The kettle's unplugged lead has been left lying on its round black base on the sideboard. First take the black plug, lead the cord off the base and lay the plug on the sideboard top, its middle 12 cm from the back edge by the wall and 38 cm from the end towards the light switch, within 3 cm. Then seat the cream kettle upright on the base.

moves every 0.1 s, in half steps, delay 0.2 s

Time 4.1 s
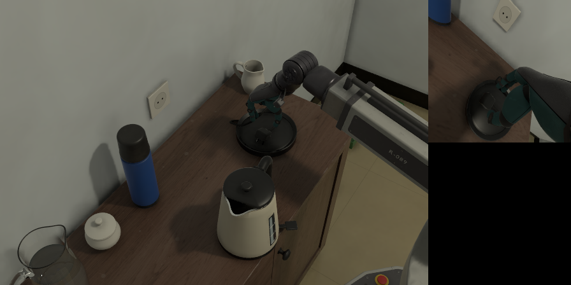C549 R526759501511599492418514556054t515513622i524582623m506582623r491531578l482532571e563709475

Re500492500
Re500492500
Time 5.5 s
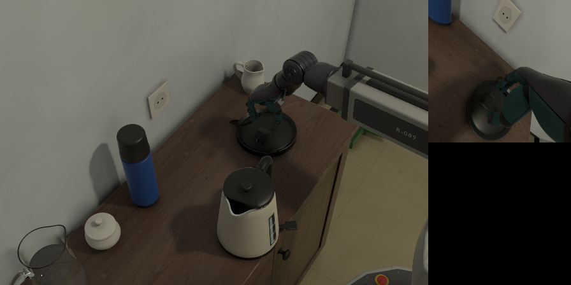C549 R526759500511599492418514556054t515513622i524582623m506582623r491531578l482532571e563703475

R501498503
hold
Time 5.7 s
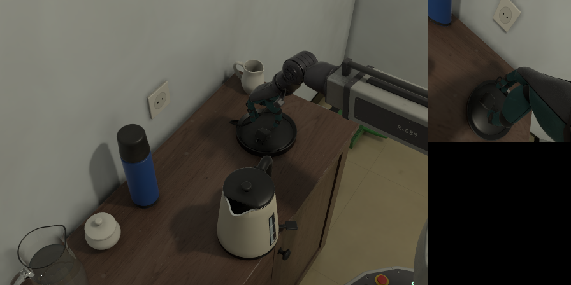C549 R526759501511599492418514556054t515513622i524582623m506582623r491531578l482532571e563703475

Re500498500
hold
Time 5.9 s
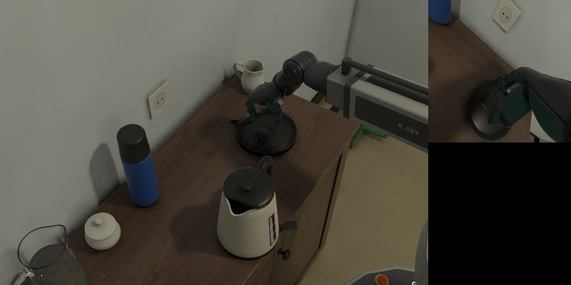C549 R526759501511599492418514556054t515513622i524582623m506582623r491531578l482532571e563702475

hold
hold
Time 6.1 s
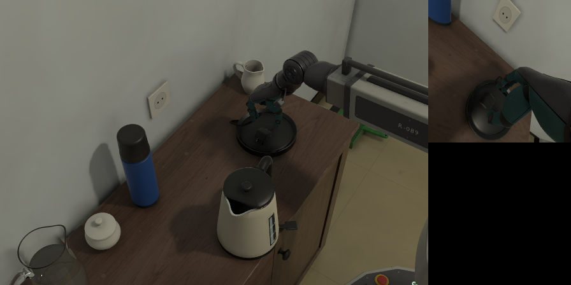C549 R526759501511599492418514556054t515513622i524582623m506582623r491531578l482532571e563702475

R499500502
hold
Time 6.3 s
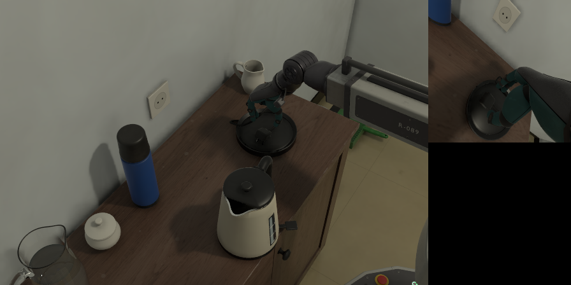C549 R526759501511599492418514556054t515513622i524582623m506582623r491531578l482532571e563702475

R497506501
R497516501500504500500
R494530501501508498500t500501500
R493544503501508498500t500506500i500497500m500497500r500499498l501500499
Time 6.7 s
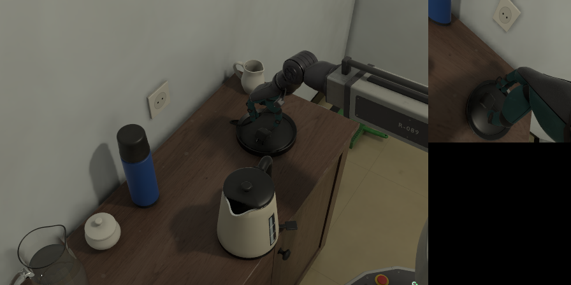C549 R526759501511599492418514556054t515513622i524582623m506582623r491531578l482532571e563702475

R494548501500506500500t500501500i500499500m500499500r500500499l501500500
R499546502500504500500t500506499i500497500m500497500r500500498l501500499
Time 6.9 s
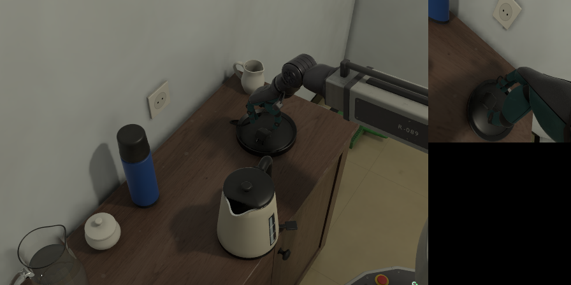C549 R525762501511599492420514558054t515513622i524582623m506582623r491531578l482532571e562705475

R499536502t500498500i500501500m500502501r500500501l500500501
R499526502m501504501
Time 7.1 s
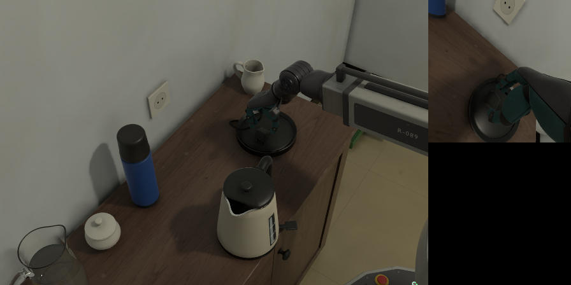C549 R525767501511599492421514560049t515516622i524580623m506579622r492531577l482532570e561709474

R499514502m501506501
Rm501507501
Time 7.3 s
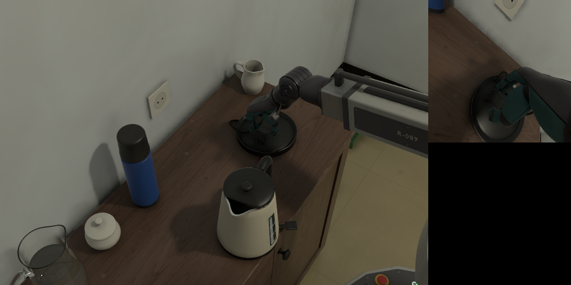C549 R525771501511599492422514561045t516518621i524579623m506576622r492531577l482532570e561712474

Rm500508501
Rt500501500i500499500m500501501
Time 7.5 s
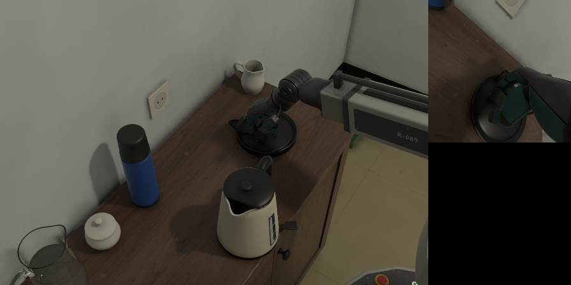C549 R525773501511599492422514561049t515515622i524581623m506577622r492531578l482532571e561713474

Rt500504500i500495500m500496501
Rt500508500i500492500m500492500
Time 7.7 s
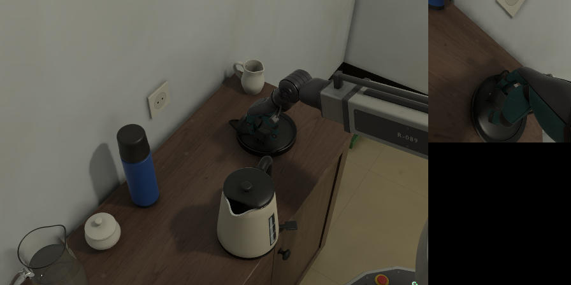C549 R525773501511599492422514561050t515515622i524581623m506578622r492531578l482532571e561713474

Rt500510500i500490500m500494500
Rt500509500i500490500m500496500
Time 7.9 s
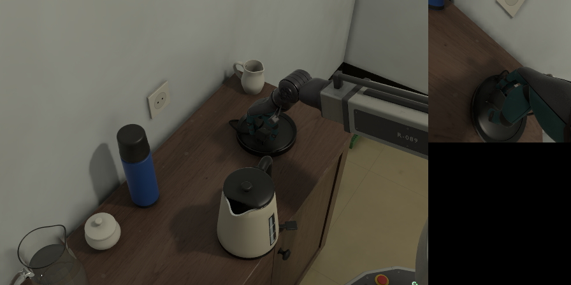C549 R525773501511599492422514561044t515517622i524578623m506573623r492531578l482532571e561713474

Rt500495500i500494500m500501500
Rt500506498i499495499m500496499r500500499
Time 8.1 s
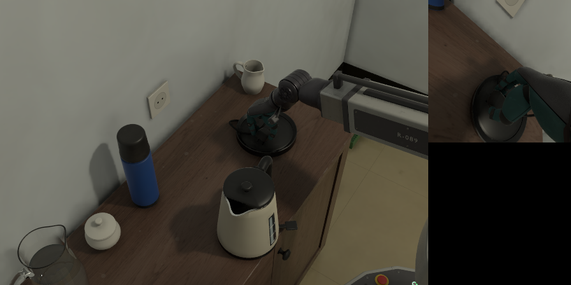C549 R525773501511599492422514561036t515521622i524572623m506570623r492531578l482532571e561713474

Rt501521495i499489498m500489497r500499497l501500497
Rt503533489i498484496m499484495r500499496l502499496
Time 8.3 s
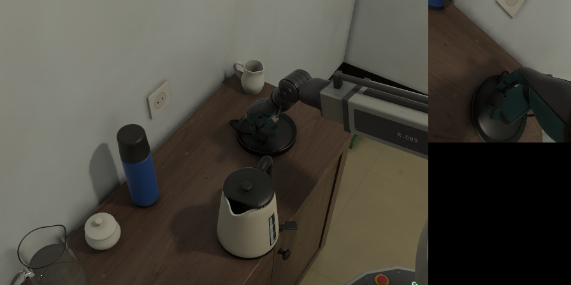C549 R525773501511599492422514561037t515518622i524569623m506570623r492531578l482532571e561713474

Rt504535487i498482496m499483494r500499496
R499498502i498482495r500499496l502500496
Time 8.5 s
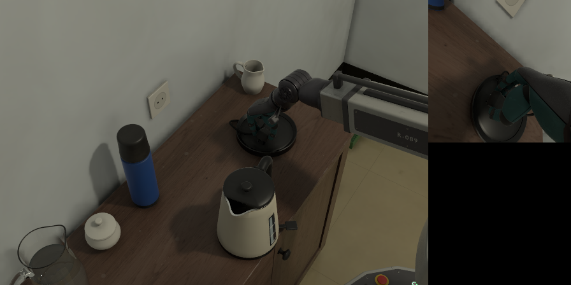C549 R525773501511599492422514561033t515521622i524568623m506568623r492531577l482532569e561713474

R499488502t503534487m500482493r500499496l502500496
R499474502t503535487i497481495r500499496l501499496
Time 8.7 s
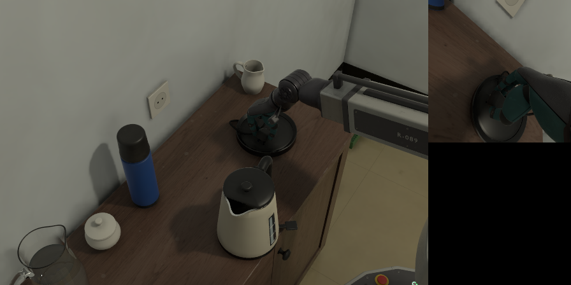C549 R525773501511599492422514561032t515522622i524568623m506568623r492530575l483531567e561713474

R499456502i497481495m499481493r500499496l501499496
R499444502t504536486i497480495r500499496l500499496
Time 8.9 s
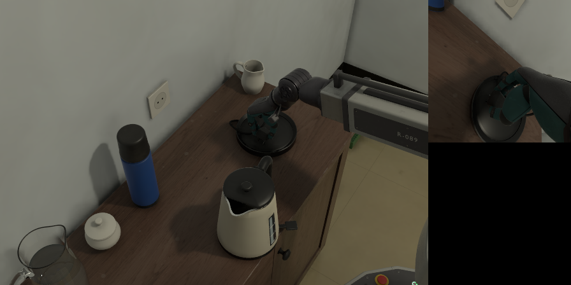C549 R525771501511599492422514561032t515522622i525568623m507568623r492529573l484531563e561713474

R499450502r500499496
R501466503t504535486r500499496l500500498
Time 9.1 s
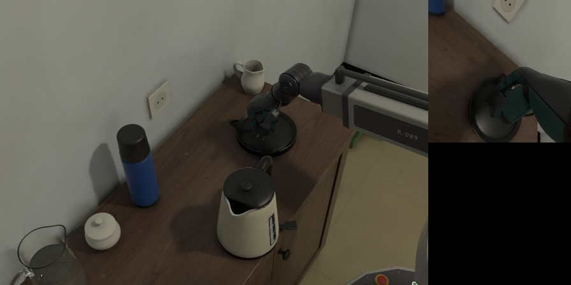C549 R525766501511599492422514561032t515522622i524568623m507568623r492529570l484530561e561709474

R501484503t504534487r500500496
R499494502t503533488i497481495m499482493l500501499
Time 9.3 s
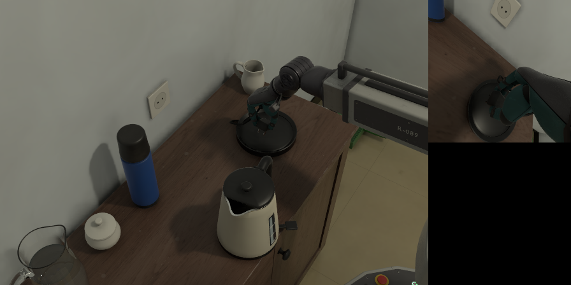C549 R525761501511599492422514561031t515522622i524568623m507568623r492528568l483530559e561705474

Rt503532488i497482495
Rt503531489m499483493r500500497
